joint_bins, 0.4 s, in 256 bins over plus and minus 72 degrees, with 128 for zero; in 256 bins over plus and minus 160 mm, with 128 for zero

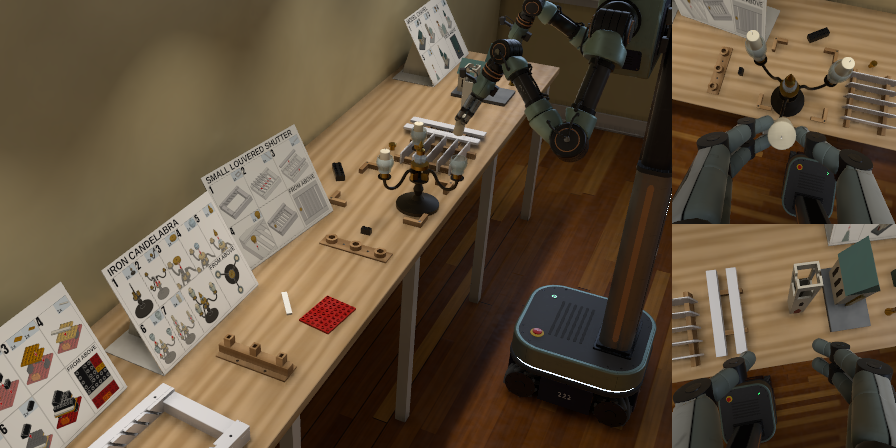R joints 8 25 115 19 -101 104, 504 -350 278, 36 -9 -93, -11 -99 5, 62, tips 0 -40 146, 12 39 147, -12 39 147. L joints -1 34 138 27 -107 123, 429 317 342, 43 9 -90, 17 -98 -2, 22, tips 0 19 145, 12 -19 146, -12 -21 146. Torso joints 871. Base. Camera -270 2529 1424, 38 -75 -54, -89 -45 0

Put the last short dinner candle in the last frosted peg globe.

127 130 130 130 128 130 127 128 128 128 128 128 128 128 128 128 127 129 130 128 128 129 15 128 128 128 128 128 128 128 128 128 128 129 129 128
